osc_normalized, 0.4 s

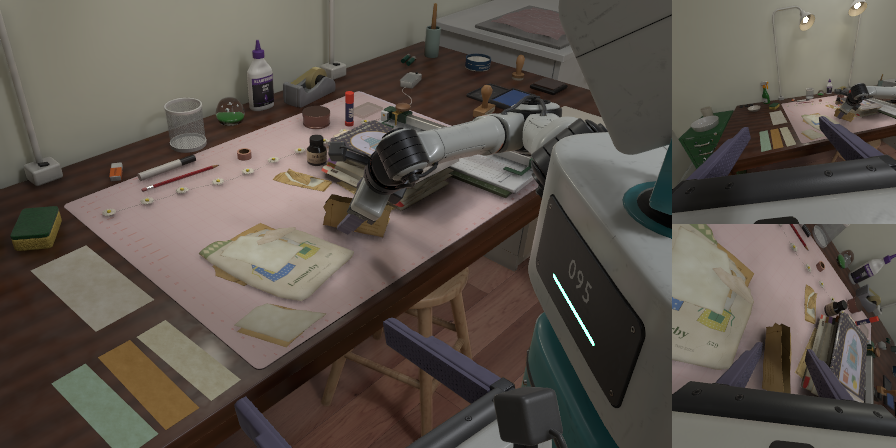R 293 -545 47, 19 -65 -74, -46 -72 52, 80. L 384 87 289, 48 -85 -20, -86 -50 6, 128. Camera 407 445 670, -7 -83 -55, -100 8 0

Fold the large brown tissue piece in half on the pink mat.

[0.088, 0.148, 0.147, 0.280, -0.175, 0.005, -0.25, 0.000, 0.000, 0.000, 0.000, 0.000, 0.000, -1.00]
